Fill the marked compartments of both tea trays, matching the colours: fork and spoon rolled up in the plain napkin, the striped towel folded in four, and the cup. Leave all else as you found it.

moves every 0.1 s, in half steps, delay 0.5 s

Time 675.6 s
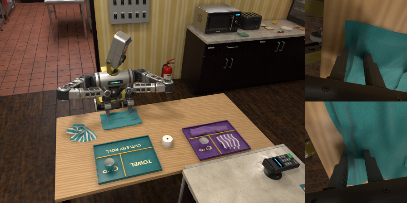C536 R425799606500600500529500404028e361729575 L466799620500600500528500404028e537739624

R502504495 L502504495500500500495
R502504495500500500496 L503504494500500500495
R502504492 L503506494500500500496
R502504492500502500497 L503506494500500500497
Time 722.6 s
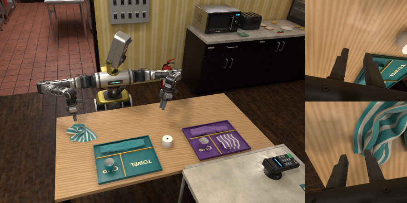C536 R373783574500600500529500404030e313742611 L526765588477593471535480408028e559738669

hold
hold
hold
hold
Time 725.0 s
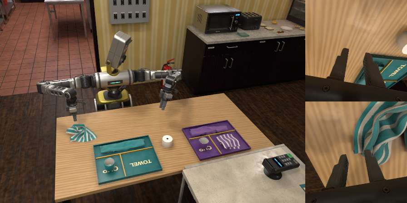C536 R373783574500600500529500404030e313742611 L526765588477593471535480408028e559738669

R499510503500504500500
R498520505500508500500
R497528506500512500500
R497530504502512499500
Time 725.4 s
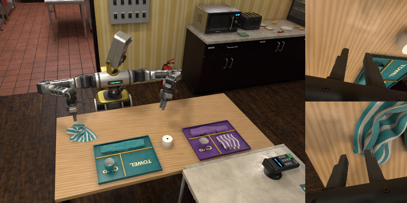C536 R373783574500600500529500404030e313742611 L526765588477593471535480408028e559738669

R497530504502510499500
R499528503
R499524503
R500520500
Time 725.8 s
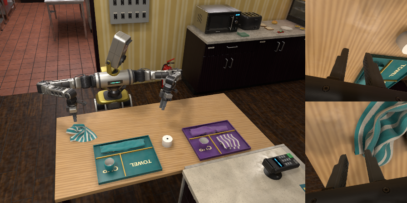C536 R372787574500600500523500403030e312743612 L526765588477593471535480408028e559738669

R502520499
R502518499
R500516500
R499512498
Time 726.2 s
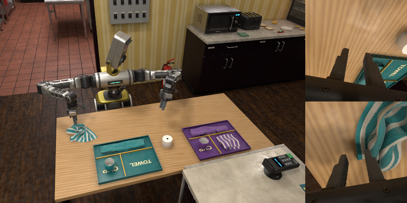C536 R372793575500600501519501402030e311745613 L526765588477593471535480408028e559738669

R499508498
hold
R500502500500502500500
hold
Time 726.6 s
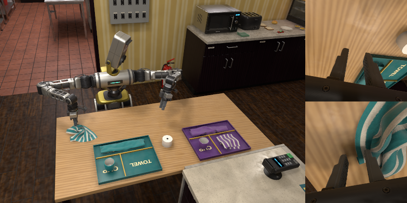C536 R372796575500600501519501402030e311746613 L526765588477593471535480408028e559738669

hold
hold
hold
hold
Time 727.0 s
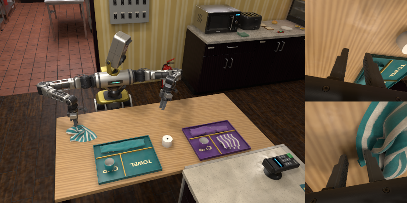C536 R372797575500600500519500402030e311746613 L526765588477593471535480408028e559738669

hold
hold
hold
hold
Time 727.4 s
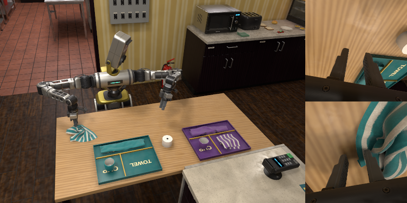C536 R372797575500600500518500402030e311746613 L526765588477593471535480408028e559738669

hold
hold
hold
hold
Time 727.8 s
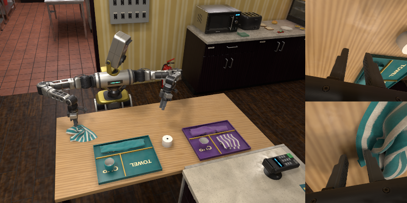C536 R372797575500600500518500402030e311746613 L526765588477593471535480408028e559738669

hold
hold
hold
hold
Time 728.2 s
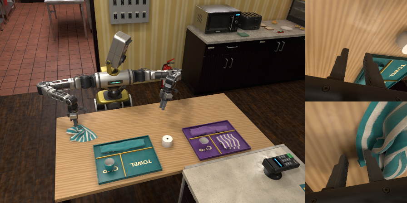C536 R372797575500600500518500402030e311746613 L526765588477593471535480408028e559738669

hold
hold
hold
hold
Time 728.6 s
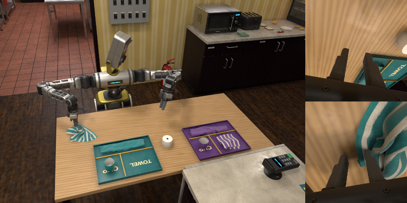C536 R372797575500600500518500402030e311746613 L526765588477593471535480408028e559738669

hold
hold
hold
hold
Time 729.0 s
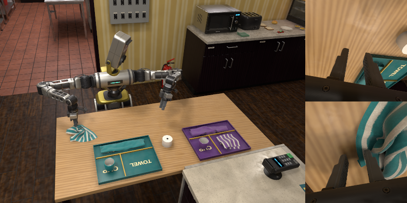C536 R372797575500600500518500402030e311746613 L526765588477593471535480408028e559738669

hold
hold
hold
hold
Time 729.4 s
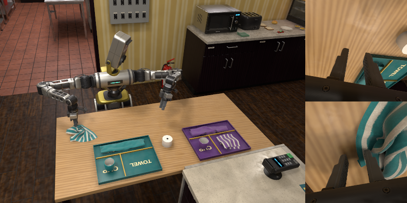C536 R372797575500600500518500402030e311746613 L526765588477593471535480408028e559738669

hold
hold
hold
hold
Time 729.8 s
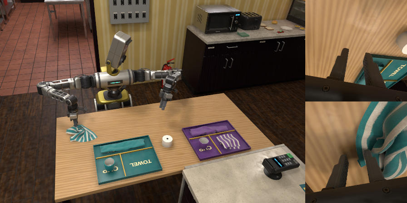C536 R372797575500600500518500402030e311746613 L526765588477593471535480408028e559738669

hold
hold
hold
hold
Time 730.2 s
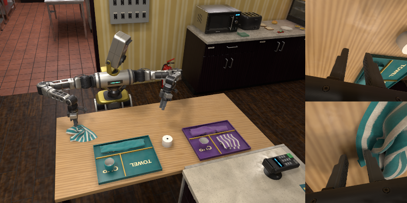C536 R372797575500600500518500402030e311746613 L526765588477593471535480408028e559738669

hold
hold
hold
hold
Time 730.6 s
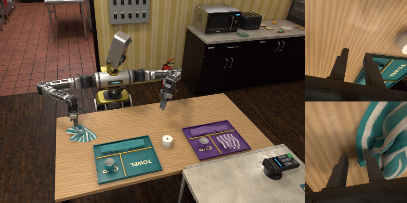C536 R372797575500600500518500402030e311746613 L526765588477593471535480408028e559738669

hold
hold
hold
hold
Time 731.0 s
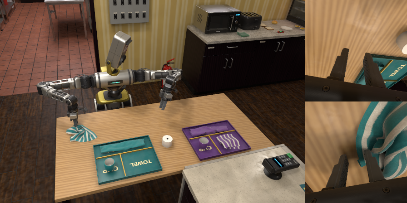C536 R372797575500600500518500402030e311746613 L526765588477593471535480408028e559738669

hold
hold
hold
hold
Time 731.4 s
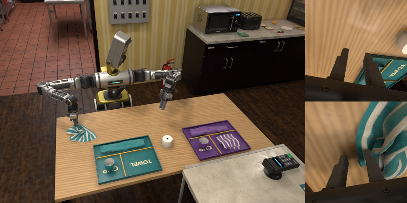C536 R372797575500600500518500402030e311746613 L526765588477593471535480408028e559738669

hold
hold
R501502497500500500494
R502502495
